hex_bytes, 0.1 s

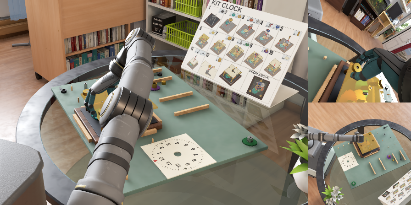R -125 550 922, 0 100 0, -97 0 -24, 33, tips 12 16 105, 20 62 105, 5 63 106. Base. Camera 649, 1 49 87, 100 -3 0

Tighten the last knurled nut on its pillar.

800800800800800800BB17FF82E8008007DA8008007DA800800800800
